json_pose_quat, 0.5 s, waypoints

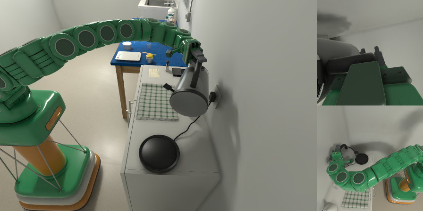R 877 29 355, 29 -96 -5, -1 -5 100, 27. Camera 705 -526 641, 3 73 -68, 100 1 5
{"arm": {"position": [0.877, 0.029, 0.355], "rotation": [0.682, 0.717, 0.096, 0.109], "gripper": 0.027}}

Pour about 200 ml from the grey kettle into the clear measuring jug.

{"arm": {"position": [0.877, 0.029, 0.357], "rotation": [0.686, 0.713, 0.098, 0.107], "gripper": 0.000}}
